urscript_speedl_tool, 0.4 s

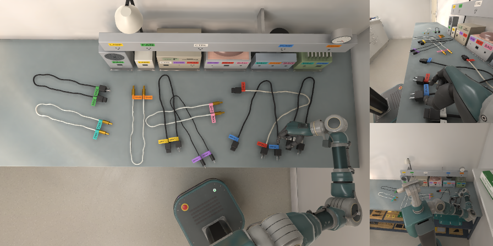R 432 1221 76, -28 80 -52, -89 -1 46, 18, tips 15 24 125, 15 69 126, 6 44 74, -10 40 66, -21 39 60. Base. Camera 2125, 0 99 13, 100 0 0

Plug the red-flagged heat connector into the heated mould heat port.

speedl(in_tool([0.011, -0.011, 0.003, -0.43, -0.01, 0.57]), a=5)
rq_move(208)
set_thumb([0.000, 0.000, 0.000])
set_index([0.000, 0.000, 0.000])
set_middle([0.000, 0.000, 0.000])
set_ring([0.000, 0.000, 0.000])
set_little([0.000, 0.000, 0.000])
set_base([0.000, 0.000, 0.000])
